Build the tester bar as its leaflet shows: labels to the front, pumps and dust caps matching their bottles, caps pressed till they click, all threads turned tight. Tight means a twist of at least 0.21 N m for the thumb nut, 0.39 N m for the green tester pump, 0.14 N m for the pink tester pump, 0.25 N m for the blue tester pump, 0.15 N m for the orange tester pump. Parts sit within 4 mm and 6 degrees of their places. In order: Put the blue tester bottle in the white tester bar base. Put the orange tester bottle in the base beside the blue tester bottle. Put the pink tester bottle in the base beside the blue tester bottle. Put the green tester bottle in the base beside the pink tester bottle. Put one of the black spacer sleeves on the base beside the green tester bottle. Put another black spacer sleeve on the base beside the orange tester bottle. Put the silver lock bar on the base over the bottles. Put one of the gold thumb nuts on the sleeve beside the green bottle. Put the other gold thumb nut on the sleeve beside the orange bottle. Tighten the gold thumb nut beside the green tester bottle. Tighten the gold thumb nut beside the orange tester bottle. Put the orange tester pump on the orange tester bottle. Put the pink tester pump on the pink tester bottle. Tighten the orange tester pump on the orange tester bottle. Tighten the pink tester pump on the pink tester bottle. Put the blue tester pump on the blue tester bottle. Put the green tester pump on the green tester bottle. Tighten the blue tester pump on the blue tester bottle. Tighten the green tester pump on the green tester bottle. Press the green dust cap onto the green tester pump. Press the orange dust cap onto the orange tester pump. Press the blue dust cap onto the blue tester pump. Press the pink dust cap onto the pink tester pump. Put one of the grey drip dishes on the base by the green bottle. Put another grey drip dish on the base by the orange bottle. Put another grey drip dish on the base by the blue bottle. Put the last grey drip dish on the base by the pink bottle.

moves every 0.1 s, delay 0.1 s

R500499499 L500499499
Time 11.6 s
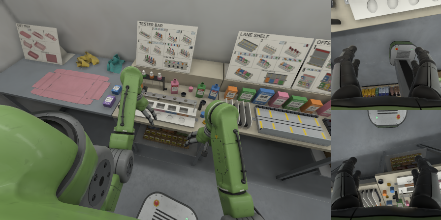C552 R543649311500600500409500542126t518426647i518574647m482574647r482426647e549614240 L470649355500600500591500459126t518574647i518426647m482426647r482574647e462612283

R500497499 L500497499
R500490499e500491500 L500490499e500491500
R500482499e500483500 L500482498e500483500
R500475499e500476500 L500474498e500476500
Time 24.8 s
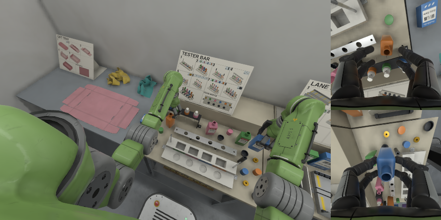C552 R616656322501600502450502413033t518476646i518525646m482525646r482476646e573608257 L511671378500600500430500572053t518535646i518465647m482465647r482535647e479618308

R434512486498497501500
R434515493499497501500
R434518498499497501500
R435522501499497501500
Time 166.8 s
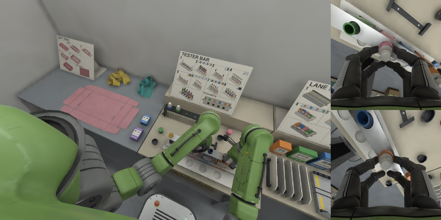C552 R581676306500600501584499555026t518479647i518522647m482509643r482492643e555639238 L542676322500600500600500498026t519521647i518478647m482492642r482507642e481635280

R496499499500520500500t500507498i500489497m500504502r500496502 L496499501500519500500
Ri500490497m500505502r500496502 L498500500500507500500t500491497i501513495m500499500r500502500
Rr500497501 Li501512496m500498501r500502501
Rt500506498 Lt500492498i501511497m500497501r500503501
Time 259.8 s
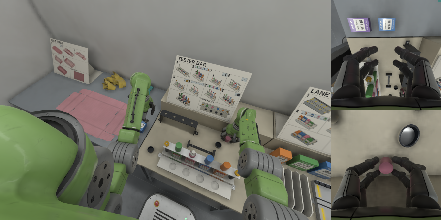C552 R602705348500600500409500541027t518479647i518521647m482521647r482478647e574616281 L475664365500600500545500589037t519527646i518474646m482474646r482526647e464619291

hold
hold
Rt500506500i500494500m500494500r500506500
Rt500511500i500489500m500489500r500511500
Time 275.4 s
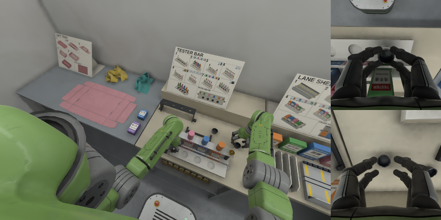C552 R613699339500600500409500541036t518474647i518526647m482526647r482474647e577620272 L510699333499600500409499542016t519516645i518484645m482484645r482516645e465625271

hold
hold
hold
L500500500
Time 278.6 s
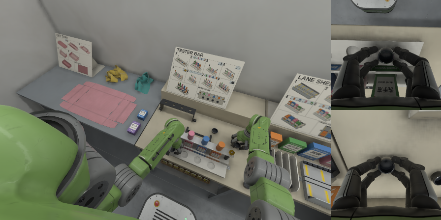C552 R615707339500600500409500541022t518482647i518520647m482520647r482481647e579620275 L512705333500600500409500541035t519526646i518474646m482474646r482526646e466627272

Rt500509496i500488495m500487495r500510495
Rm500489496r500509497
R501494495 L499493499
R503485488 L499482499
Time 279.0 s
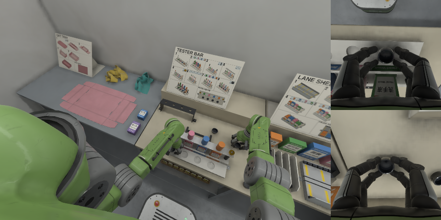C552 R615707338500600500409500541020t519482646i518518646m482517646r482484645e579620275 L512705333500600500409500541036t519526646i518474646m482474646r482526647e466627272

R504483473m500490496r500508497 L495468501
R503489454t500510497i500488496m500488496r500510497 L487457504
R498497441500500500500t500511496i500486495m500486495r500511496 L474458510
R488499437t500512495i500485494r500512495 L459470517
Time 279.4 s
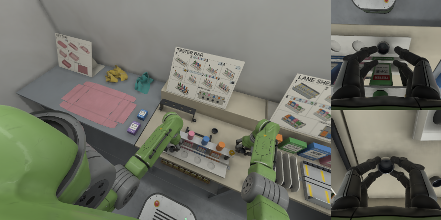C552 R616702325500600500409500541020t519482646i518518646m482517646r482484645e575625263 L508691334501600501409500541036t519526646i518474646m482474646r482526647e464623270

R479500438 L449483523
R473501439 L446490528
R466500448m500486495r500511496 L450489533
R455497460 L456484538
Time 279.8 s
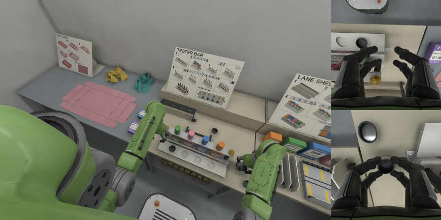C552 R607702300500600501409500541019t519483646i518518646m482517646r482485645e563633241 L489684345501600500409501541036t519526646i518474646m482474646r482526647e462621272

R446494481e473495467 L464477542e501498518
R442493504e488495485 L472472545e502490542
R442492522e495496498 L478469547e501492527
R444494531e499500503 L481469545e500481545
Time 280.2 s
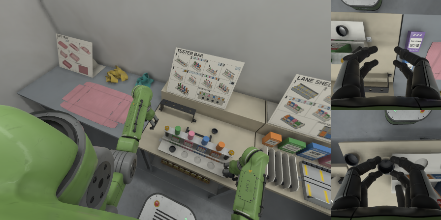C552 R586700296501600500409501541019t519483646i518518646m482517646r482485645e552634227 L475675363501600500409501541036t519526646i518474646m482474646r482526647e463619285

R452498529 L484473538e499482539
R463505523500500501500 L488478527500499501500e499484529
R476509513 L493488513
R489506504 L497493505
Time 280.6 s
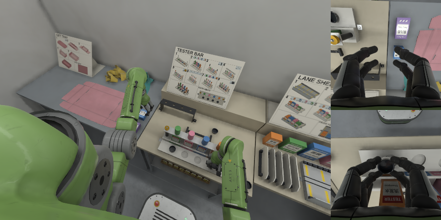C552 R568700307501600500409501541019t519483646i518518646m482517646r482485645e552634230 L469664376500600499409501541036t519526646i518474646m482474646r482526647e463612299

hold
R500501499
hold
R500500500
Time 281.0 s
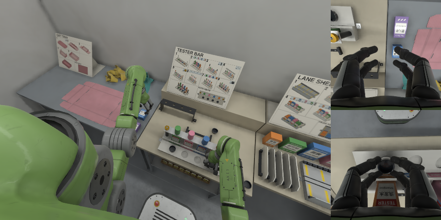C552 R566701308500600500409500541019t519483646i518518646m482517646r482485645e552635232 L469664378500600500409500541036t519526646i518474646m482474646r482526647e463611302

hold
hold
hold
R500499498 L501498497
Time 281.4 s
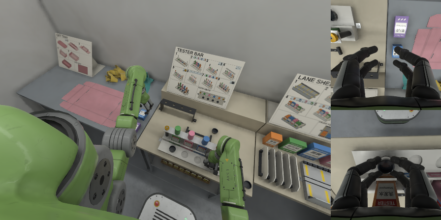C552 R566701308500600500409500541019t519483646i518518646m482517646r482485645e552635232 L469664378500600500409500541036t519526646i518474646m482474646r482526647e463611301

hold
hold
hold
R501503499t499512495i501485494m501486495r501511496
R502507500i501485494m501486495r501510496
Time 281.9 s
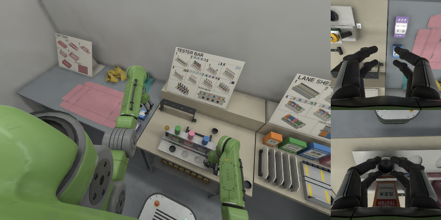C552 R566701308500600500409500541019t519483646i518518646m482517646r482485645e552635232 L469663377500600500409500541036t519526646i518474646m482474646r482526647e463611301

R501509499i501485495m501486495r501510497
R500508499i501485495m501486495r501510497
R500505498i501485495m501486495r501510497
Ri501485494m501486495r501511496
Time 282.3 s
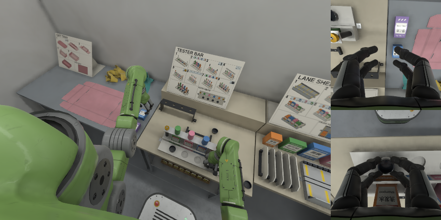C552 R567705308500600500409500541019t519483646i518518646m482517646r482485645e552636232 L469664377500600500409500541036t519526646i518474646m482474646r482526647e463611301

Ri501485495m501486495r501511496
Ri501485495m501486495r501511496
Rt499509497i501489496m501489496r501508497
Rt500503499i500496499m500496499r500503499
Rt500499500i500501500m500501500r500499500
R500500499t500499500i500501500m500501500r500499500
Rt500498500i500502500m500502500r500498500
Rt500498500i500502500m500502500r500498500
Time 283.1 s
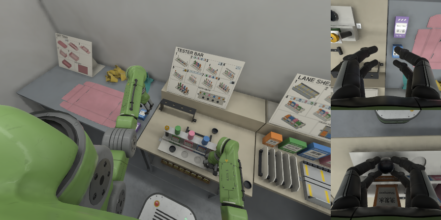C552 R567705308500600500409500541022t519481646i518519646m482519646r482483646e552636232 L469664377500600500409500541036t519526646i518474646m482474646r482526647e463611301

Rt500494500i500506500m500506500r500493500
Rt500492500i500508500m500508500r500491500
R501498499500501500500t500492500i500508500m500508500r500493500
R503487497500502500500i500507501m500507501r500497501
